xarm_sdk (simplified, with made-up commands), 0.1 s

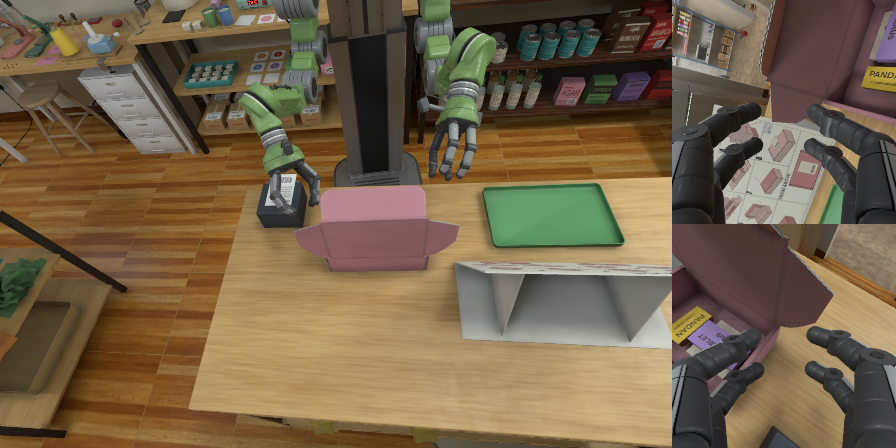R 674 -213 183, 73 27 -62, 47 -86 18, 40, tips 18 -28 146, 18 28 147, -18 28 147, -18 -28 147. L 683 111 254, 80 -31 -52, -59 -19 -79, 40, tips 18 28 147, 18 -28 147, -18 -28 147, -18 28 147. Base. Camera 1170 -58 829, -55 -10 -83, 3 99 -14
right.set_servo_cartesian([673.7, -213.4, 182.9, 164.0, -49.6, 41.0])
right.set_gripper_position(269)
right.move_thumb(18.1, -27.7, 146.3)
right.move_index(18.4, 28.3, 146.9)
right.move_middle(-18.4, 28.0, 146.8)
right.move_ring(-18.4, -27.8, 146.6)
left.set_servo_cartesian([682.7, 110.9, 253.5, -123.3, -19.5, -98.8])
left.set_gripper_position(269)
left.move_thumb(18.5, 27.8, 147.0)
left.move_index(18.4, -28.2, 146.7)
left.move_middle(-18.4, -28.0, 146.8)
left.move_ring(-18.4, 28.1, 146.5)
base.move(0.0, 0.0, 0.0)

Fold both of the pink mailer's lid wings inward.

right.set_servo_cartesian([684.1, -233.1, 207.0, 156.5, -47.1, 64.1])
right.move_index(18.4, 28.4, 146.8)
right.move_middle(-18.4, 28.1, 146.8)
right.move_ring(-18.4, -27.9, 146.6)
left.set_servo_cartesian([708.7, 138.0, 230.4, -138.3, -32.8, -98.2])
left.move_thumb(18.5, 28.0, 147.0)
left.move_index(18.4, -28.6, 147.1)
left.move_middle(-18.4, -27.8, 146.8)
left.move_ring(-18.4, 27.5, 146.2)
base.move(0.1, 0.0, 0.0)
